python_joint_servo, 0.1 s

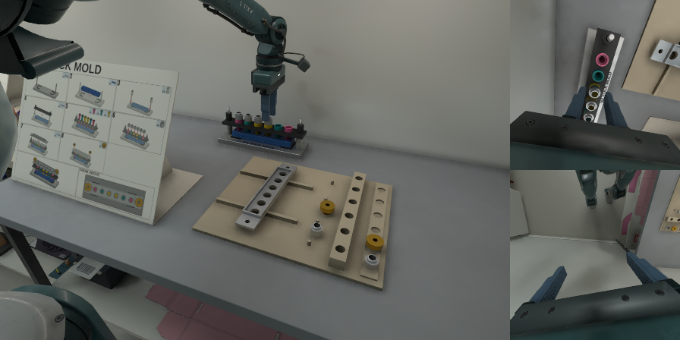R joints -39 137 81 112 -46 101 -110, 317 -153 492, 0 0 -100, 0 100 0, 110. L joints 40 94 -81 54 -61 60 -67, 217 747 100, 0 0 -100, -33 -95 0, 34. Torso joints 491. Base. Camera 246 -42 425, -7 84 -54, 100 8 0
right.servo_j([-0.685, 2.399, 1.421, 1.947, -0.798, 1.755, -1.913])
right.gripper.move(0.110)
left.servo_j([0.696, 1.636, -1.410, 0.939, -1.057, 1.051, -1.165])
left.gripper.move(0.034)
torso.move(0.491)
base.move(0.000, 0.000, 0.000)

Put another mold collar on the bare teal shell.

left.servo_j([0.690, 1.721, -1.377, 1.161, -1.139, 1.018, -1.004])
